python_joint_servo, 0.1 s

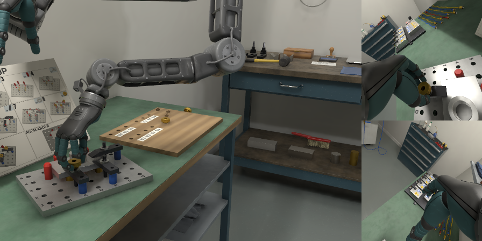R joints 47 7 -38 89 12 -93 37, 634 -47 370, 0 0 -100, 100 0 0, 96, tips 15 -12 123, 21 106 124, 4 106 125, -13 107 122. L joints 19 9 -54 87 -5 -63 44, 480 -40 86, 0 0 -100, -97 25 0, 30, tips 15 -24 125, 24 -69 126, 6 -69 125, -10 -40 66. Torso joints 552. Base. Camera 1220 391 471, -92 -21 -32, -22 97 1
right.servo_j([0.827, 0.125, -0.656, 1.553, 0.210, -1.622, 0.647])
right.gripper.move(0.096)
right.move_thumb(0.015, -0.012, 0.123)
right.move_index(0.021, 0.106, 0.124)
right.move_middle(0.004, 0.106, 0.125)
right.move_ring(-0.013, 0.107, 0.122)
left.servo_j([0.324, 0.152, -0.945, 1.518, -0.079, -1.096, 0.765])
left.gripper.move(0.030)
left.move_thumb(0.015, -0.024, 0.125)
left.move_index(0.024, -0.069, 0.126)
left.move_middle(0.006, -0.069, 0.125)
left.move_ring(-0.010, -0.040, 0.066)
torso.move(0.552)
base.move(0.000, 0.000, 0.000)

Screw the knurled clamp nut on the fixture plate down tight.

right.servo_j([0.828, 0.123, -0.656, 1.551, 0.209, -1.620, 0.648])
left.servo_j([0.280, 0.054, -0.903, 1.477, -0.275, -1.229, 0.979])
left.gripper.move(0.025)
left.move_thumb(0.015, -0.028, 0.124)
left.move_index(0.024, -0.068, 0.125)
left.move_middle(0.006, -0.068, 0.124)
